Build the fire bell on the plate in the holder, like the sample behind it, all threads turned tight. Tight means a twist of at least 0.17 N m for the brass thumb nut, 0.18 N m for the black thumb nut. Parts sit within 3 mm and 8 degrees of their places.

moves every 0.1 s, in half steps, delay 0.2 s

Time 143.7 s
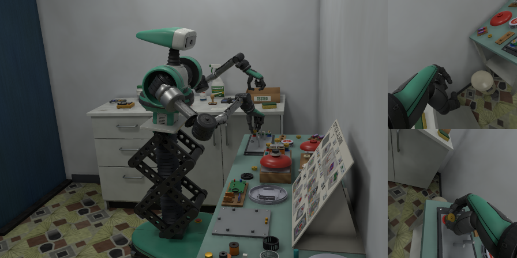C516 R572653752500600500569500572018t516532624i523564625m506566625r490542557l478541551e506620668 L588617828499600500406499533012t518472606i518434608m506457574r491460566l478461559e507608881

R501502498499438502500t500498500i500503500m500503500
R501500498500400500500t500498499m500502500
R501500498500382500500t500496500m500501500r500500502l501500502
R502498501500376500500t499504500i500498501m500495500r500500508l501499507
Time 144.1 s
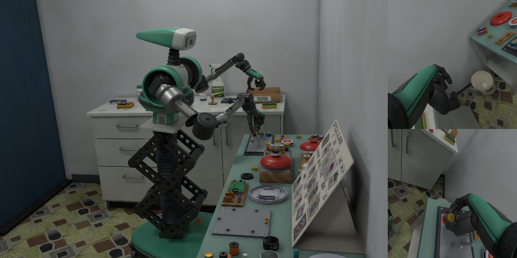C516 R573653752499600499556501583023t516530625i523567625m506568625r490541558l478541552e507618669 L588617828499600500406499533012t518472606i518434608m506457574r491460566l478461559e507608881

R501498503502374501500t499504500r500500508
R501498503502390501500i500496500m500495500l500499505
R499498502502434501500t499499500i500494500m500499500
hold
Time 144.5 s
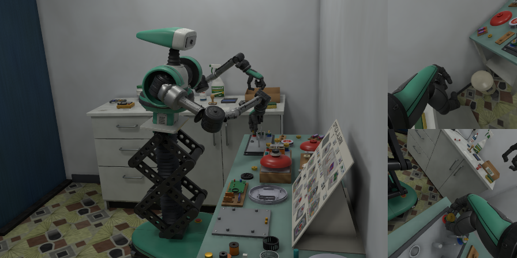C516 R573653752500600499475501597021t516531624i523567626m506566626r490540564l479539558e518613679 L588617828499600500406499533012t518472606i518434608m506457574r491460566l478461559e507608881

Rt500508498i500498499m500496498
R499500497498508499500t501518495i499495498m500492497r500500497l501500497
R498500499498534499500
R496500499500558500500t502518494i499494498m500491497r500500497
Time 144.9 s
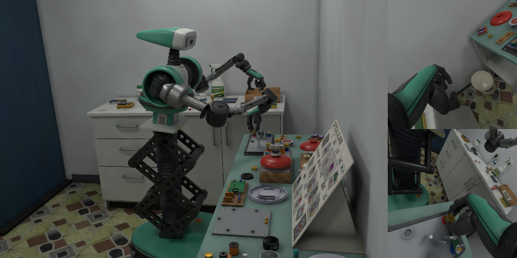C516 R573653752499600500448500585018t515531624i524563625m506565625r490540566l478539560e522611685 L588617828499600500406499533012t518472606i518434608m506457574r491460566l478461559e507608881

R496500499500572500500t503518494i499493498r500500497l501500497
R496500499500574500500t504519493m500490496
R496498502500576500500t505521492i499492497m500488495r500500497
R496498502502576501500t506523491i498491497m499486494r500500497l500500498e464508457
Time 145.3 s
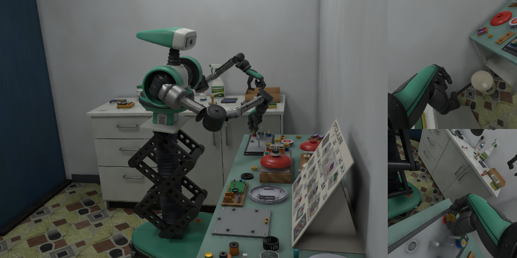C516 R573653752500600499479501598016t513533624i524563625m506565625r490540562l479539556e517614678 L589617828499600500406499533012t518472606i518434608m506457574r491460566l478461559e507608881

R495500504503574499500t507525490i498490497m499485494l500500498
R495500504501574498500r500501497l500501498
R497498505500574500500
R497498505500568500500l500501499
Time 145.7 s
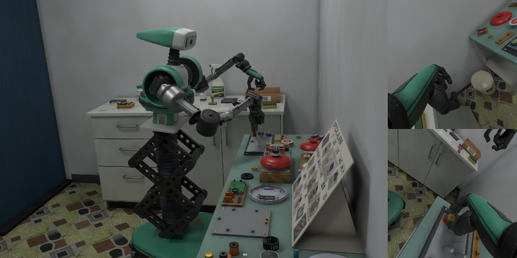C516 R572653752500600500537500593015t513533624i524562625m506565625r491540559l479539553e508617668 L589617828499600500406499533012t518472606i518434608m506457574r491460566l478461559e507608881

R498498503500542500500t509525490r499501499l500501499
hold
hold
Rt512525490r500501499l500501499
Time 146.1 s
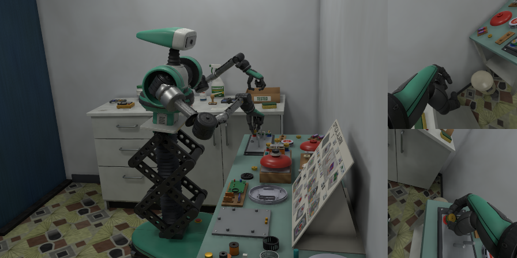C516 R572653752500600500568500573015t511533624i524561625m506565626r490541557l479540552e506619668 L589617828499600500406499533012t518472606i518434608m506457574r491460566l478461559e507608881

hold
Rt508517494i499494498m500490496
R505500496500504500500t497503499i500499500m500497499l500499501
R506500494t492497500i500502500m500501500r500499501
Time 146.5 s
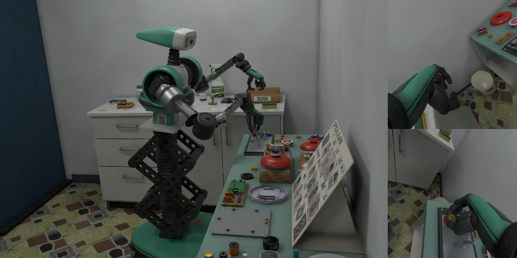C516 R572653753500600500568500573012t520536623i524560625m506565626r490542556l478542551e506619668 L588617828499600500406499533012t518472606i518434608m506457574r491460566l478461559e507608881

R504500493t492497500i500503500m500502500
R504500493498484499500t494497500i500503500m500502500
R503500495497442501500t497497500i500503500m500502500
R505500496497404501500t499494500i500505500m500504500r500500502l501500502
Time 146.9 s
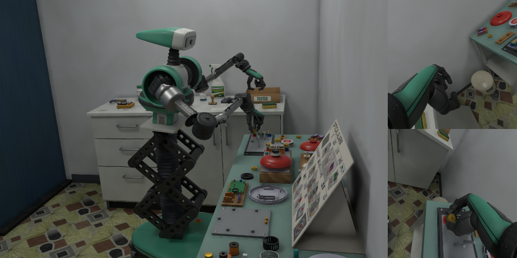C516 R572653752500600500567500574020t513531624i524564625m506568626r490541557l478541552e506618668 L588617828499600500406499533012t518472606i518434608m506457574r491460566l478461559e507608882

R504500498500382500500t501495500i499505500m500502499r500500504
R503500499503376499500t503504500i499502500m500495499r500499509l501498508
R502498501503376499500t503505501i500502501m500494500
R502496501502386501500t502505500
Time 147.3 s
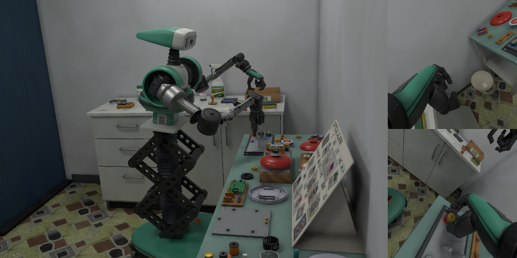C516 R573653752500600499498501600028t513527624i523569625m506569625r490541561l479540555e514614674 L588617828499600500406499533012t518472606i518434608m506457574r491460566l478461559e507608881

R499496502500430500500t501504500i500501500m501500500l500500501
Rt500503500
R498500499500496500500t501511497i499494499m500494498r500500499l500501499
R498500499500504500500t502520493i499489498m499489496r500500497l501500497
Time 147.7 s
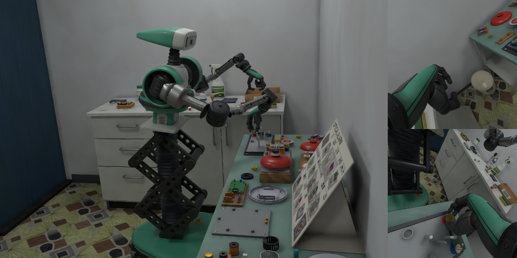C516 R573653752500600500448500586023t515530625i524570625m507566625r490540566l479539560e522610685 L589617828499600500406499533012t518472606i518434608m506457574r490460566l478461559e507608881

R499500502500530500500t503527489i499486496m499486494l501500497
R497500501500558500500t503525490r500500497l501500497
R496498499500572500500t503525490i499492498m499485494r500500497l501500497
R496498499500576500500r500500497
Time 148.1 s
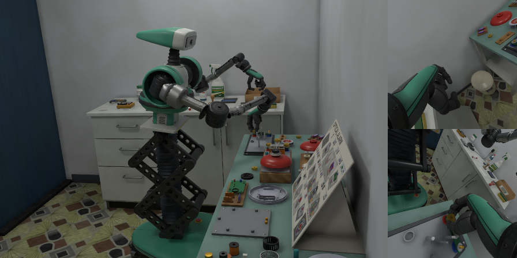C516 R573653752499600500459500591016t514533624i523562624m506565625r490540563l479539557e521611683 L589617828499600500406499533012t518472606i518434608m506457574r491460566l478461559e507608881

R496498502500576500500t508525490i498494498m499484494r500500497l500500498e461510450
R498498503501576498500t511525490i498494498r500500497l500500498
R499498504501576498500
R499498504500576500500t513525490r500501498l500501498
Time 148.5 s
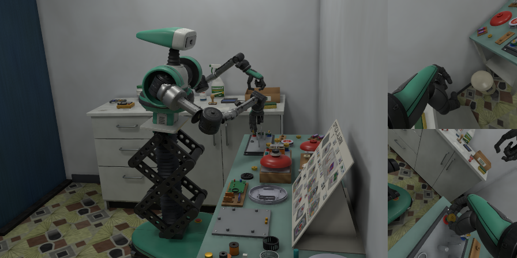C516 R572653752500600499517501599014t508534623i524561624m505566625r491540559l479539554e511615671 L588617828499600500406499533012t518472606i518434608m506457574r491460566l478461559e507608881

R499498504502576501500
R499498504502568501500t514525490m500483493r499501498
R499498504500544500500
R501498503t515525490i498494498r499501499l500501499
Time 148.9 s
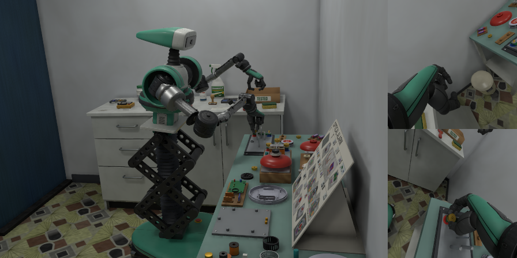C516 R572653752500600500559500581014t509534623i524561624m505566626r491541558l479540552e507616667 L588617828499600500406499533012t518472606i518434608m506457574r491460566l478461559e507608881

hold
Rt516526490r500502499
R502498501500502500500t512518493i499496498m500488495r500501500
R504498498500504500500t504505499i500499500m500496499r500499500
R505498496t500499500i500501500m500501500
R505498496499502502500t500499500i500502500m500501500
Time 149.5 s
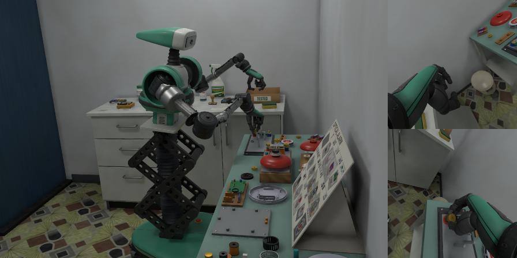C516 R572653752500600500569500573015t509533624i524561624m506566626r490542556l478541551e506618667 L588617828499600500406499533012t518472606i518434608m506457574r491460566l478461559e507608881

R505500496499488502500t500499500i499502500m500502500
R502502497499450502500t500498500i499501500m500503500
R499500497498412499500t502494500i500504500m500504500r500500502l500499501
R501500498500388500500t504494500i500506500m500501499r500499505l501497503
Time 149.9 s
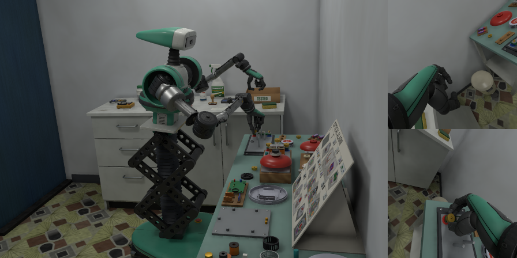C516 R573653752500600500564501576020t508531624i524564624m506567626r490541556l478541551e508616668 L588617828499600500406499533012t518472606i518434608m506457574r490460566l478461559e507608882

R500500500500378500500t506503501i500503501m500496500r500499509l501498509
R502498501502374501500i500503501m500494500
R501498503502380501500t503505500i500502501m500495500l500501505
R499498502502420501500t501506500m500499500
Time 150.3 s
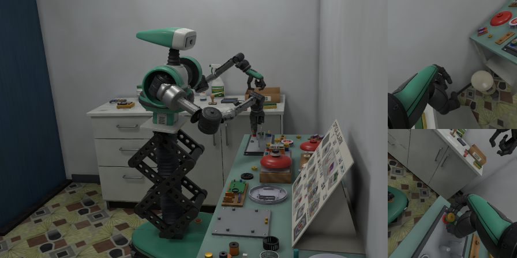C516 R573653752500600499492501600025t513528624i524570625m506567626r490540563l479538557e517612677 L588617828499600500406499533012t518472606i518434608m506457574r491460566l478461559e507608881

Rt501504499i500498500m500498499
R498498499498494499500t500514495i499493498m500494497r500501498l500500498
R498500499498502499500t500516494i499492498m500491497r500500497
R497500501500524500500t500514496m500492497r500500497l501500497
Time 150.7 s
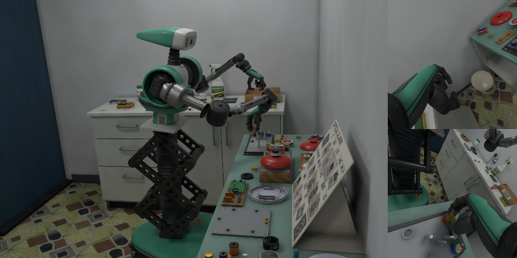C516 R573653752499600500448499586022t516531625i524571626m506566626r490540566l479539560e522610685 L589617828499600500406499533012t518472606i518434608m506457574r491460566l478461559e507608881

R497498501500552500500t501515495i500497499m500491496r500500497
R494498501500570500500t501518494i499496499m499489496r500500497l501501497
R494498501500576500500t503518494r500500497e459514442
R496498502502576501500t505519493r500500497l500500498
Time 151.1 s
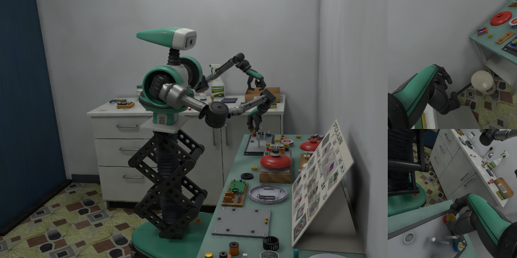C516 R573653752500600499463500593017t514533624i523564624m507566625r490540562l479539557e520611681 L589617828499600500406499533012t518472606i518434608m506457574r491460566l478461559e507608881

R496498502500576500500t509522492i499496499m500487495r500501497l500500498
R495498504500574500500t510524491i499494498m500486494l500500498
R495498504501574498500t512525490i499493498r500501498l500501498
R495498504501576498500t515525490r500501498
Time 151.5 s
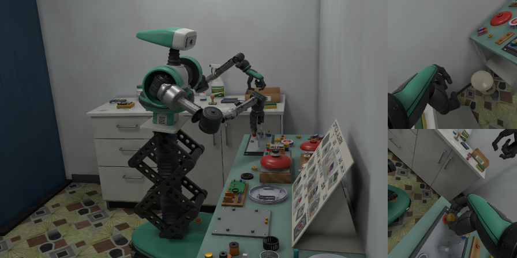C516 R572653752499600499515501599016t508534623i523564624m506565625r490540559l479540554e512614671 L589617828499600500406499533012t518472606i518434608m506457574r491460566l478461559e507608881

R497498505501574498500l500501499
R498496506500550500500
R501498503500522500500t514525490m499484493r499502499l500501499
hold
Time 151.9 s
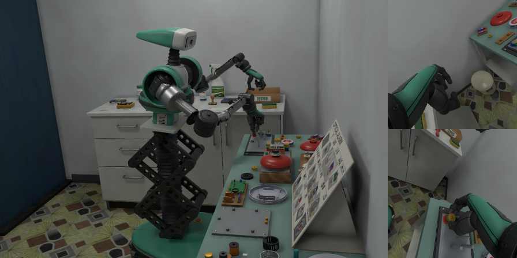C516 R572653752500600500565500576015t509534623i524562624m507566626r490542556l478541552e507616667 L588617828499600500406499533012t518472606i518434608m506457574r491460566l478461559e507608881

hold
R502498501498498499500t513520493i499496499m499486495
R503498499498496499500t505508498i499499499m499495498
R503498499500496500500t500499500i500501500m500501500r500499500
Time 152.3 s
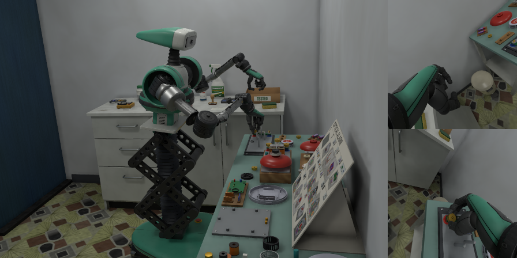C516 R572653752500600500568500573015t509534623i524562624m507566626r490543556l478542551e507616667 L588617828499600500406499533012t518472606i518434608m506457574r491460566l478461559e507608881

R503498499500496500500t500499500i500502500
Rt501499500i500502500m501502500
R501500498t501499500i500502500m500503500
Rt501497500i500504500m500504500
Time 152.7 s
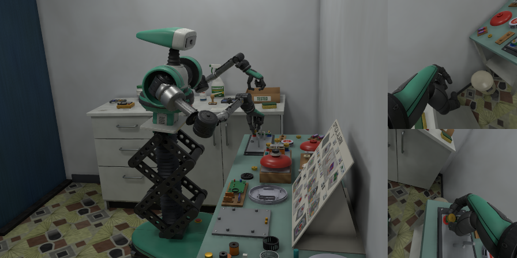C516 R572653752500600500566500575019t508532624i524564624m507567626r490542556l478542551e507616667 L588617828499600500406499533012t518472606i518434608m506457574r491460566l478461559e507608881

Rt501497500m500502500
Rt501496500m500500499r500500501l500499501
Rt503496500i500501501r500499504l501498503 Lt500502504i499496506m500500505
Rt504497501m500499500r500498507l501497504 Lt500512514i499485515m499495523
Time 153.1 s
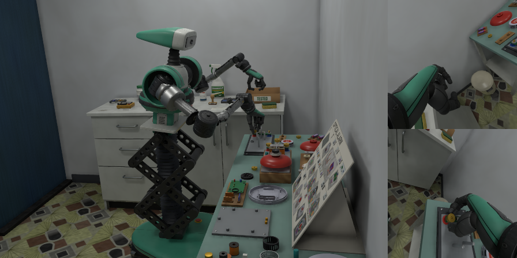C516 R572653752500600500566500575025t509529624i524567624m507571626r490542556l478542551e507616667 L588617828499600500406499533012t518472606i518434608m506457574r491460566l478461559e507608881

Rt504498500i500500501r500499506l501499505 Lt499527517i501471516m499471543
Rt503499501i500500501 Lt498531512i503470509m500448543
Rt502499500r500501503l501499502 Lt498527504i506479502m501448527
Rr500500502l500500502 Li504493500m501464508
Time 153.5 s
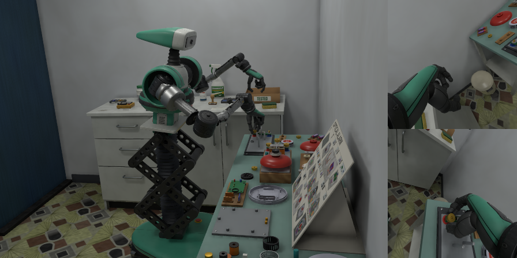C516 R572653752500600500566500575029t512525624i524568625m507570625r490540562l479539555e507616667 L588617828499600500406499533036t518485620i517416623m505452599r491460566l478461559e507608881

Rt501500500r500500502 Lt499507498i504496499m501482500
Rl500500502 Lt499503499
Rr500499501 Lm500497500
hold
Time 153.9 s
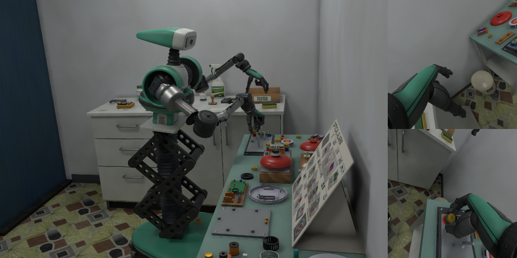C516 R572653752500600500566500575030t515524624i524569625m507570626r490541565l478539558e507616667 L588617828499600500406499533096t515511623i523396625m506396625r491460566l478461559e507608881

hold
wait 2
R500498500e491526513
Re483552529
Re477564542
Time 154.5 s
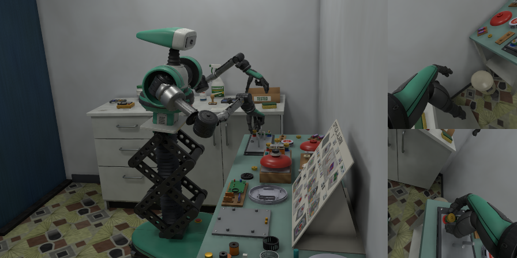C516 R572653752500600500566500575030t515525624i524569625m507570626r490540566l478539559e507616667 L588617828499600500406499533096t515513623i524394624m506394625r491460566l478461559e507608881

Re476562547
R502498501e475560553
Re477556557
Re481538543
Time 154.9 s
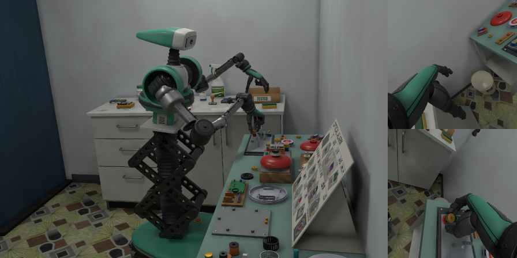C516 R572653752500600500566500575029t515525624i524569625m507570626r490540566l478539559e503627674 L588617828499600500406499533096t515513623i524394624m506394625r491460566l478461559e507608881

R498500499
hold
hold
hold
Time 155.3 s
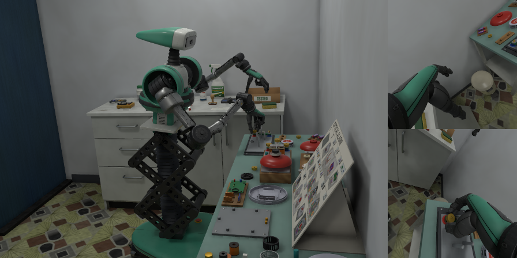C516 R572653752499600500566501575029t515525624i524569625m507570626r490540566l478539559e499635682 L588617828499600500406499533096t515513623i524394624m506394625r491460566l478461559e507608881

hold
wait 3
R499472497 L513508470500502500500t500492502i500506502m500502500
R499448494 L524516442500504500500t500487502i500512502m500508500
R496438478500506500500 L529520431t500484501i500515501m500512500
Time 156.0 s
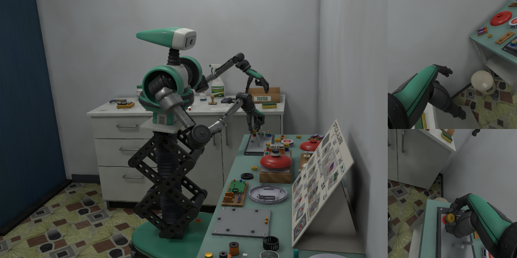C516 R572652752499600499566501575029t515525624i524569625m507570626r490540566l478539559e500635682 L589617826499600500406499533096t515511623i524396624m506394625r491460566l478461559e508607882

R489446462500512500500 L529522435t500488500i500511500m500512500e545464494
R484452448500516500500 L528522437498502499500t500490500i500509500m500512500e554520469
R477462430500522500500 L533524421498504499500t500489500i500510500m500512500e568560444
R473470410499526502500 L539528408498506499500t500486500i500510500m500512500e573568426
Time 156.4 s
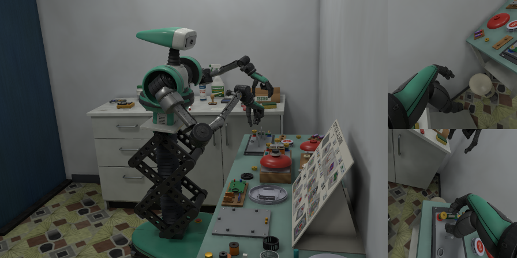C516 R571641747500600500570500572029t515525624i524569625m507570626r490540566l478539559e501632680 L594622815499600501406499535072t515495624i524411626m506407625r491460566l478461559e514598882

R472474397499530502500 L542528401t500489500i500510500m500512500
R472474395500530500500 L540530400501504498500t500490500i500512500m500512500
R469476395500530500500 L539530401501506498500t500501500i500502500m500501500
R469474398499530502500 L540532404t501495499i500504499m500503499r500499499l501500499
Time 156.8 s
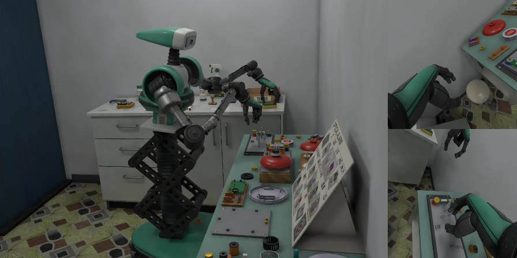C516 R565634726500600500584500555029t515525624i524569625m507570626r490540566l478539559e491631667 L604628794499600501408499538040t515480625i524425626m506424625r491460566l478461559e532612864

R469474398499530502500e446488459 L541532405498504499500t500498500i500503500m500505500r499500500l501500500
R470474396499530502500 L541532405498504499500t500496500i500504500m500505500
R470476396499530502500 L541532405498504499500t500501500i500501500m500501500r500500501l500500501
R470474396500530500500 L541532405498504499500t500495499i500503499m500501499r500500499l500500499
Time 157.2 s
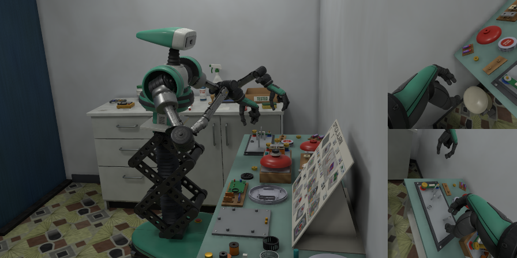C516 R559629705500600500593500536029t515525624i524569625m507570626r490540566l478539559e479628658 L612635774499600501409499542033t515477624i524430626m506429625r490460566l479461559e542617847

R469474398500530500500 L541532405498504499500t500499500i500501500m500502500r500499500l500501500
R469474398499532502500 L541532405499504497500t500496500i500502500m500502500r500500499l500500499
R469474398499530502500e454486486 L541532405499504497500t500495499i500503499m500503499r500500497l500500498
R470476396499530502500e458492491 L541534410498504499500t500501500i500499500m501500500r500500501l500500501
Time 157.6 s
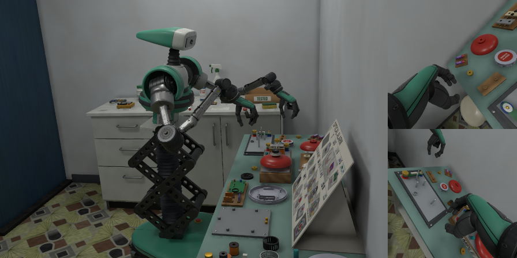C516 R554624686500600500598500518029t515525624i524569625m507570626r490540566l478539559e469625653 L619640757499600501410499544029t515475624i524431625m506430625r490460565l479461559e547618833

R470476396500530500500 L530538433498504499500
R471476399499530502500 L518542462m500499501r500500502
R474476413499526502500 L509530487
R480480429499522502500
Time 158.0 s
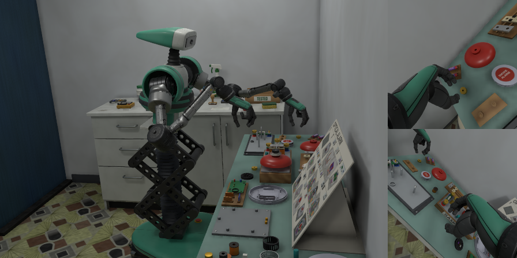C516 R547618663500600500600500494029t515525624i524569625m507570626r490540566l478539560e459623650 L627648740500600502412499548029t515475624i524431625m507431625r490460566l478461560e551615814

R487490458
hold
hold
R502498501498502499500
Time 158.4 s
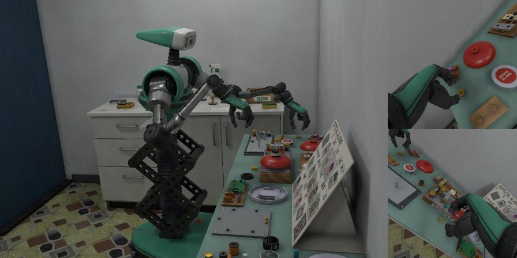C516 R544616653499600500599501484029t515525624i524569625m507570626r490540566l478539559e457622649 L627650740500600501412500547030t515476624i524431625m506431625r490460566l478461560e551616814

L500500500
R500498500500500500500
hold
R500500500
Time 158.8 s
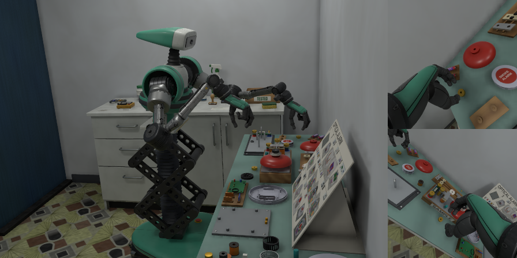C516 R544616653500600500599500483029t515525624i524569625m507570626r490540566l478539559e457622649 L627650740500600501412500547030t515476624i524431625m506431625r490460566l478461560e551616814

L500502500
R499500502 L501518503
L501536506
L501546506
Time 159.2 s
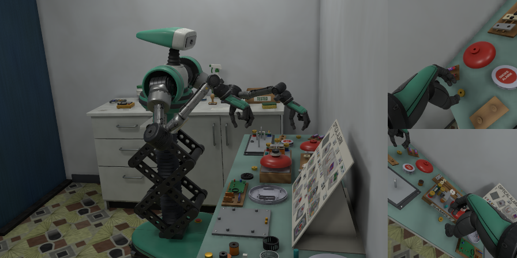C516 R544616653499600500599501484029t515525624i524569625m507570626r490540566l478539559e457622649 L627650740500600501412500547030t515476624i524431625m506431625r490460566l478461560e551616814

L501544503499500502500
L499534502
L499522502
L500510500
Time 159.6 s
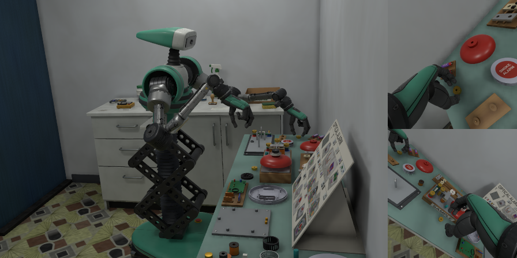C516 R544616653499600500599501484029t515525624i524569625m507570626r490540566l478539559e457622649 L627660740499600500412499547030t515476624i524431625m506431625r490460566l478461560e549619814

hold
hold
Lt500497500i500503500m500503500
Lt500492500i500508500m500508500
Lt500495500i500505500m500504500
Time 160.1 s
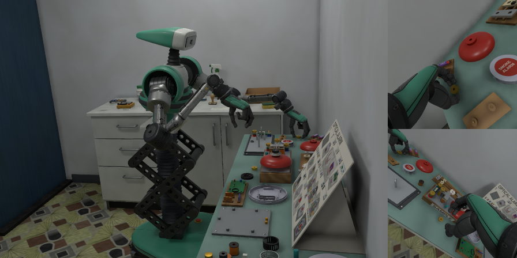C516 R544616653499600500599501484029t515525624i524569625m507570626r490540566l478539559e457622649 L627661740499600500412499547030t515476624i524431625m506431625r490460566l478461560e548619814

Lt500494499i500503499m500502499r500500499l501500499
Lt501491497i499504498m500503498r500500497l501500497
Lt501489497i499505498m500505498
Lt501491498r500500497l501500497
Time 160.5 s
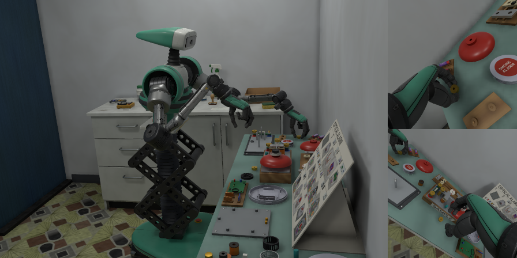C516 R544616653499600500599501484029t515525624i524569625m507570626r490540566l478539559e457622649 L627661740499600500412499547020t515471624i524436625m506436625r490460566l479461560e548619814

Lt501494499m500503499r500500497l501500497
Lt500495499i499504499m500502499
Lr500500497l500500498
Lr500500497l500500498
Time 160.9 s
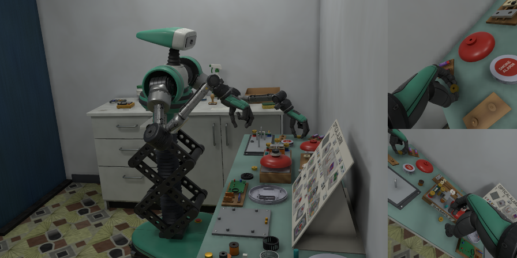C516 R544616653499600500599501484029t515525624i524569625m507570626r490540566l478539559e457622649 L627661740499600500412499547018t515469624i524436625m506437625r490460562l479461555e548619814

Ll500499498
hold
Lr500499499l500499499
hold
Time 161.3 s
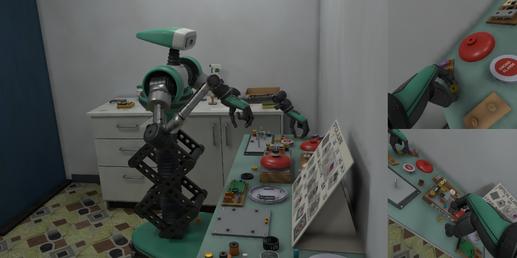C516 R544616653499600500599501484029t515525624i524569625m507570626r490540566l478539559e457622649 L627661740499600500412499547018t515469624i523436625m506437624r490460558l479460553e548619814

L499496502
L499476502r499499499l500499499
L494454501
L478436504500506500500
L457438510500512500500i500503500m500502500r500499499
L433454518500522500500e494508556
